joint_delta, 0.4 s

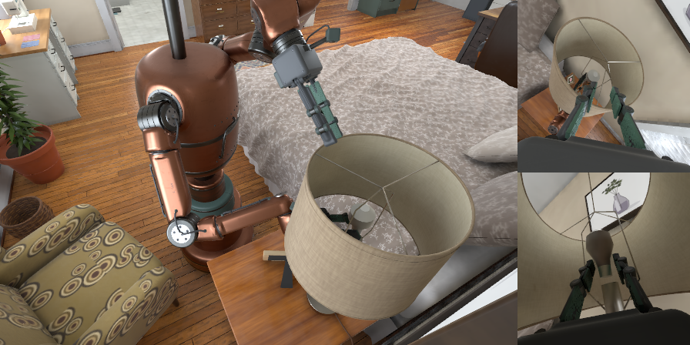R joints 23 38 -20 103 91 55 -78, 706 -410 489, 66 -30 69, -42 -91 0, 43. L joints 125 -6 -21 32 -137 86 52, 585 -362 728, 62 -37 -69, -22 -93 31, 33. Torso joints 430. Camera 581 -831 1079, -21 65 -73, 95 32 1

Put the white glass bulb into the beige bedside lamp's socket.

R488524522526571455483481
